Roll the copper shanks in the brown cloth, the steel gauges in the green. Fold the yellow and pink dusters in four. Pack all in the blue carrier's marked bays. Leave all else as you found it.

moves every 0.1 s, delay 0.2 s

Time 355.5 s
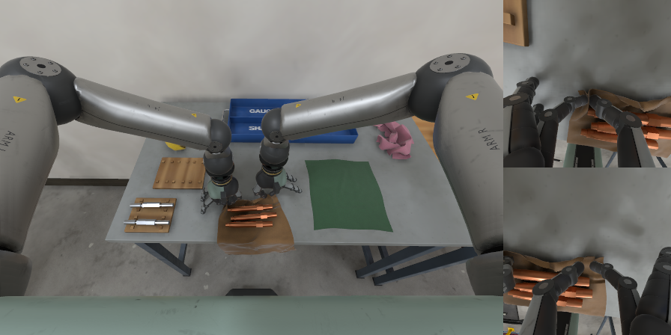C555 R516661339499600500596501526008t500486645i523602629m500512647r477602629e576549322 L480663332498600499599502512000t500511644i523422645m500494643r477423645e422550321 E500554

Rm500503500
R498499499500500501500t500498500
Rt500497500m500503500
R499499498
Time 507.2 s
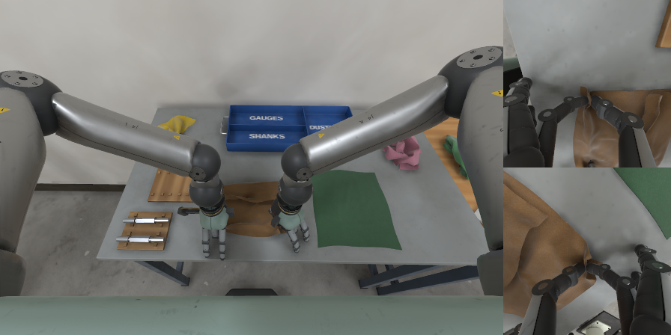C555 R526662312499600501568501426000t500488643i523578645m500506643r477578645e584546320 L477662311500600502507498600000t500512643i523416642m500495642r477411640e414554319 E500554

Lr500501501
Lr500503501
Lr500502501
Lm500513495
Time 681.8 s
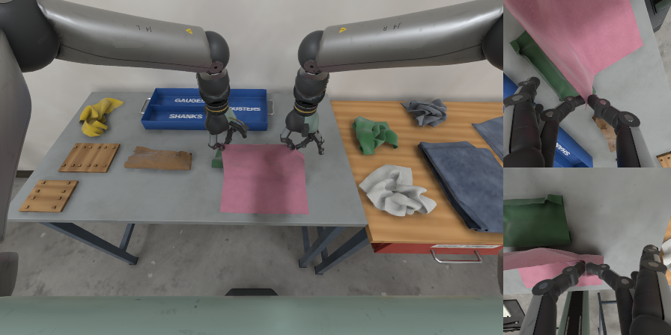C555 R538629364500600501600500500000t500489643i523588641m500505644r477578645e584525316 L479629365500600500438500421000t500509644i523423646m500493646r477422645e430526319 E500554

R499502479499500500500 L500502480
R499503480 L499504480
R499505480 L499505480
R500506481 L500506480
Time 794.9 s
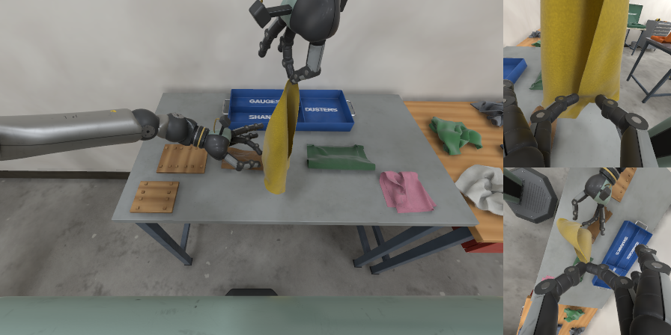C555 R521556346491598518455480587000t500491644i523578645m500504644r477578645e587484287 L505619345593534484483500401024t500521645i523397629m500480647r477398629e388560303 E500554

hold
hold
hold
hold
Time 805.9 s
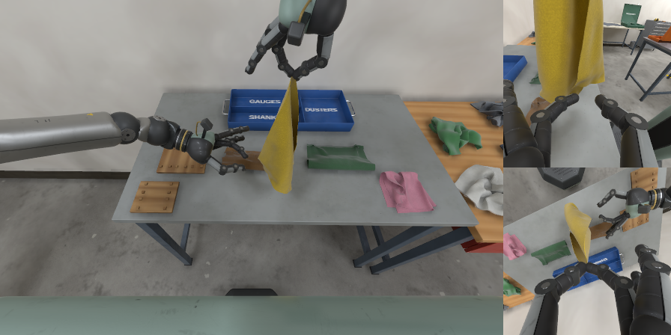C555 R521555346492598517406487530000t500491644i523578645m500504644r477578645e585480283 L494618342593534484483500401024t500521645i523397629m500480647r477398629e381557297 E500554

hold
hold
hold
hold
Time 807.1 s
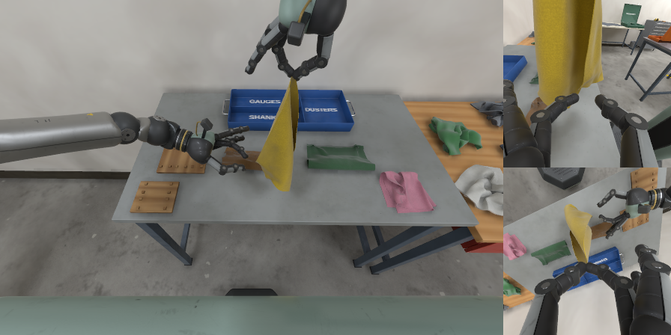C555 R521555346492598517406487530000t500491644i523578645m500504644r477578645e585480283 L494618342593534484483500401024t500521645i523397629m500480647r477398629e381557297 E500554

hold
hold
hold
hold
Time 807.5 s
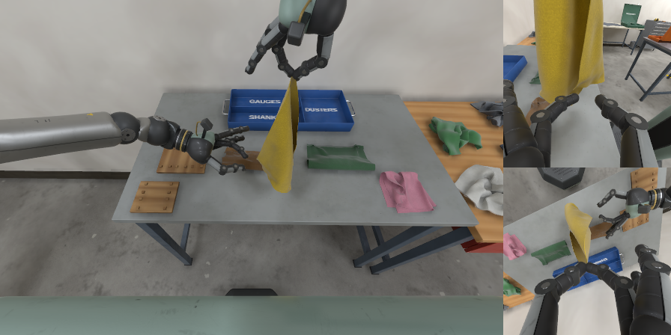C555 R521555346492598517406487530000t500491644i523578645m500504644r477578645e585480283 L494618342593534484483500401024t500521645i523397629m500480647r477398629e381557297 E500554

hold
hold
hold
hold
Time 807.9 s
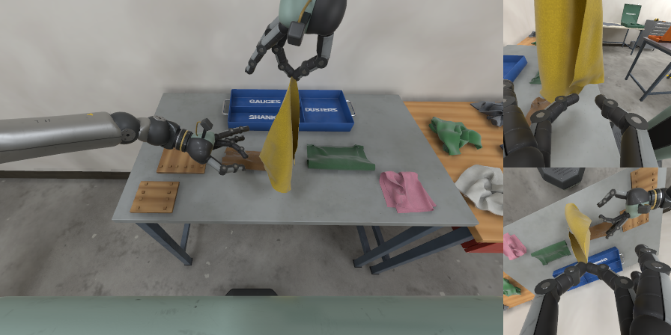C555 R521555346492598517406487530000t500491644i523578645m500504644r477578645e585480283 L494618342593534484483500401024t500521645i523397629m500480647r477398629e381557297 E500554

hold
hold
hold
hold
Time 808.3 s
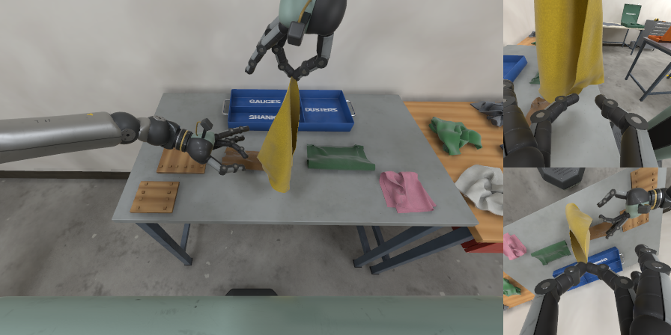C555 R521555346492598517406487530000t500491644i523578645m500504644r477578645e585480283 L494618342593534484483500401024t500521645i523397629m500480647r477398629e381557297 E500554

hold
hold
hold
hold
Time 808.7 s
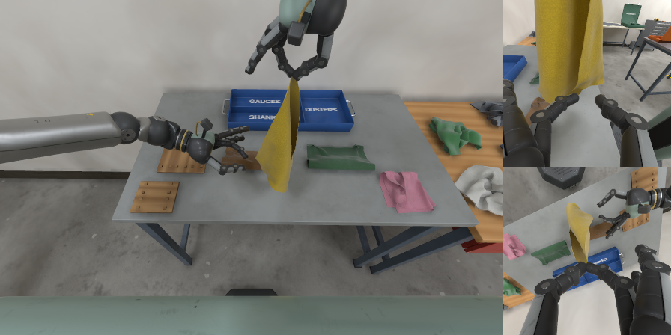C555 R521555346492598517406487530000t500491644i523578645m500504644r477578645e585480283 L494618342593534484483500401024t500521645i523397629m500480647r477398629e381557297 E500554

hold
hold
hold
hold
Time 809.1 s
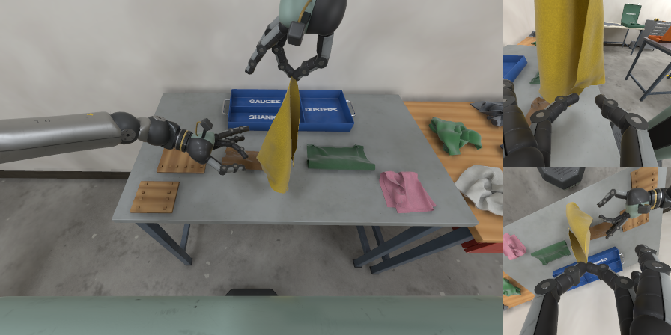C555 R521555346492598517406487530000t500491644i523578645m500504644r477578645e585480283 L494618342593534484483500401024t500521645i523397629m500480647r477398629e381557297 E500554

hold
hold
hold
hold
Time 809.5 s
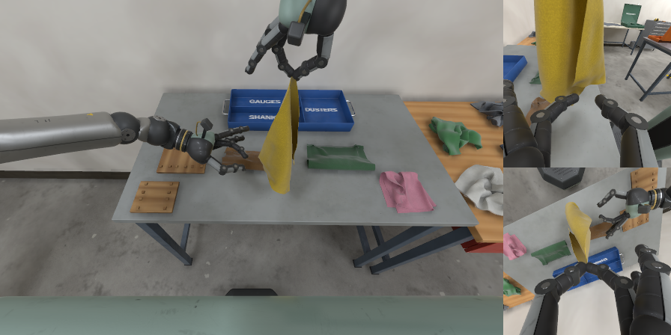C555 R521555346492598517406487530000t500491644i523578645m500504644r477578645e585480283 L494618342593534484483500401024t500521645i523397629m500480647r477398629e381557297 E500554

hold
hold
hold
hold
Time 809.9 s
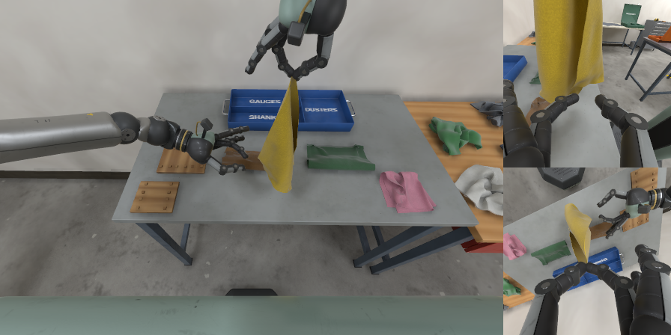C555 R521555346492598517406487530000t500491644i523578645m500504644r477578645e585480283 L494618342593534484483500401024t500521645i523397629m500480647r477398629e381557297 E500554

L502498503500503500500t500502500m500498500
L504497508500506500500t500501500m500499500
L507495513500508500500t500504500m500497500
L509495515500510500500t500501500m500499500
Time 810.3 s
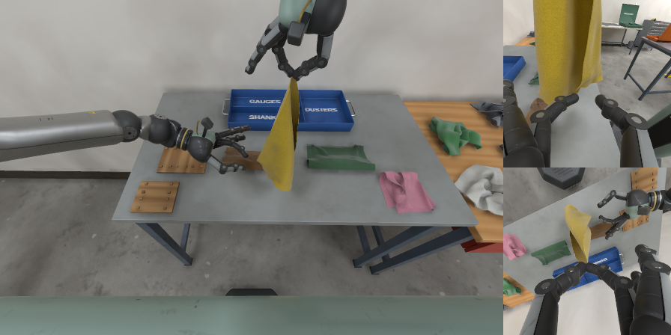C555 R521554347492598517406487530000t500491644i523578645m500504644r477578645e585480283 L495618343592534481480500402025t500522645i523397629m500479647r477398629e382557298 E500554

L510495514500509501500t500504500m500496500
L510496509500507501500t500504500
L509498502m500497500
L509501497
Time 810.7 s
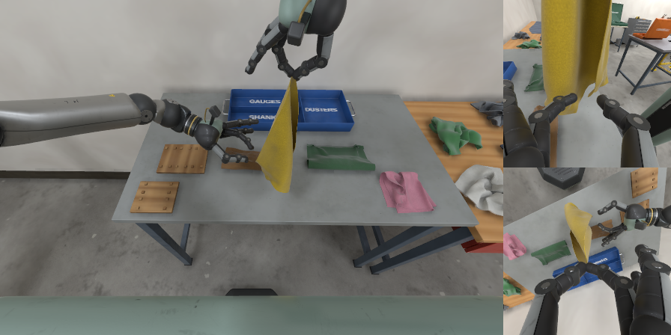C555 R521555346492598517406487530000t500491644i523578645m500504644r477578645e585480283 L498616349589534469467500405031t500525645i523397629m500476647r477398629e391556306 E500554

L510502493
L511503491
L511504492
L510504492
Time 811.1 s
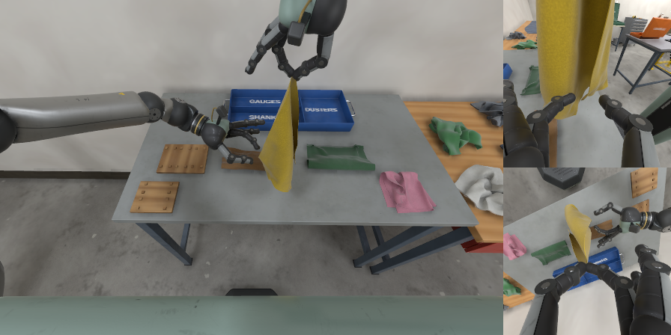C555 R521554346492598517406487530000t500491644i523578645m500504644r477578645e585480283 L502617348588534468466499406035t500528645i523397629m500474647r477398629e395556309 E500554

L507503493
L504502495
L502501497
hold
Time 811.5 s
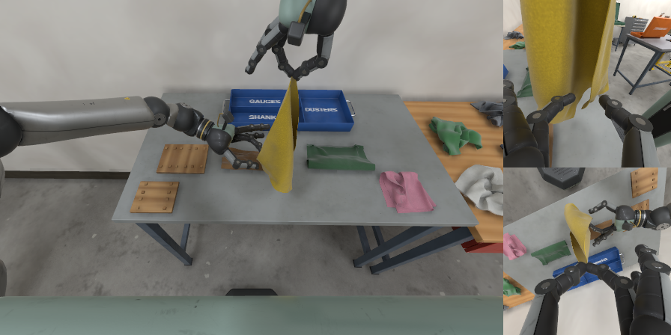C555 R521555346492598517406487530000t500491644i523578645m500504644r477578645e585480283 L506619345588534468466499406036t500528645i523397629m500474647r477398629e396558309 E500554

hold
hold
hold
hold
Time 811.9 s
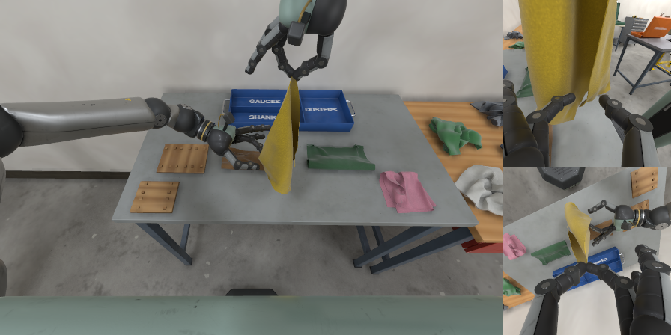C555 R521555346492598517406487530000t500491644i523578645m500504644r477578645e585480283 L506619345588534468466500406036t500528645i523397629m500474647r477398629e396558309 E500554

hold
hold
hold
hold
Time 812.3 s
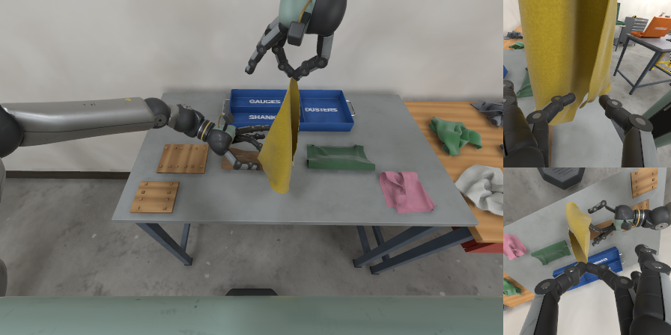C555 R521555346492598517406487530000t500491644i523578645m500504644r477578645e585480283 L506619345588534468466499406036t500528645i523397629m500474647r477398629e396558309 E500554

hold
hold
hold
hold
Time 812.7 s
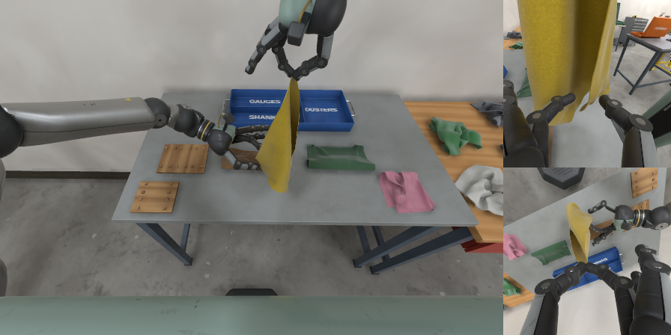C555 R521555346492598517406487530000t500491644i523578645m500504644r477578645e585480283 L506619345588535468466499406036t500528645i523397629m500474647r477398629e396558309 E500554

hold
hold
hold
hold
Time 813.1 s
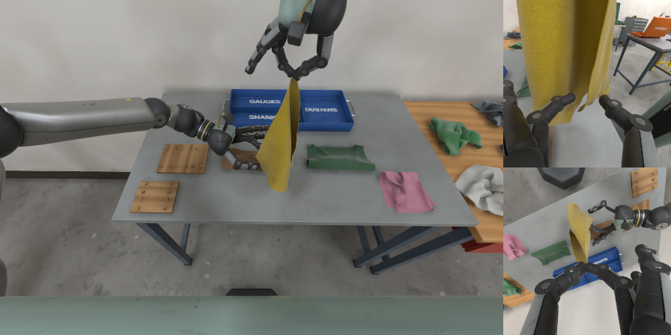C555 R521554346492598517406487530000t500491644i523578645m500504644r477578645e585480283 L506619345588535468466499406036t500528645i523397629m500474647r477398629e396558309 E500554

hold
hold
hold
hold
hold
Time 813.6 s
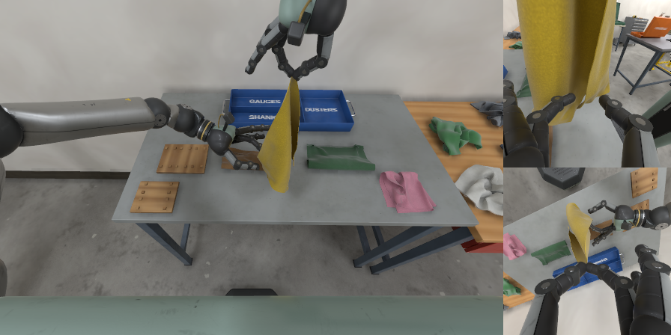C555 R521554346492598517406487530000t500491644i523578645m500504644r477578645e585480283 L506619345588535468466499406036t500528645i523397629m500474647r477398629e396558309 E500554

hold
hold
hold
hold
